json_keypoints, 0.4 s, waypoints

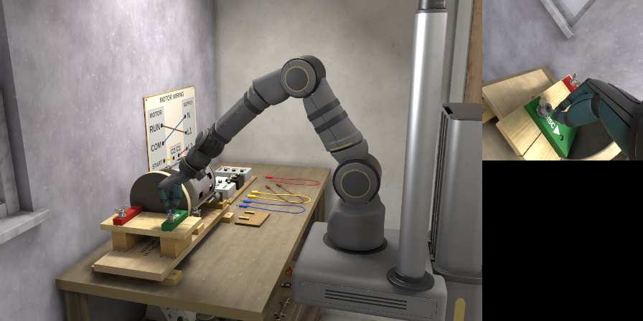R 553 -15 166, 5 0 -100, 98 21 5, 0, tips 13 32 104, 14 44 106, 5 38 54. Base. Camera -3 1042 612, 30 -92 -26, -95 -31 -2
{"arm": {"points": [547.1, -14.9, 285.5, 543.4, -17.2, 165.2, 562.9, -13.0, 166.2], "thumb": [13.3, 32.5, 104.3], "index": [13.8, 44.5, 105.8], "middle": [5.3, 37.8, 53.9]}, "base": [0.0, 0.0, 0.000]}

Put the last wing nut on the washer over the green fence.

{"arm": {"points": [542.6, -14.3, 284.9, 538.4, -15.5, 164.5, 558.6, -16.7, 165.5], "thumb": [15.6, 40.0, 101.9], "index": [14.5, 39.8, 104.3], "middle": [5.3, 37.8, 53.8]}, "base": [0.0, 0.1, 0.000]}
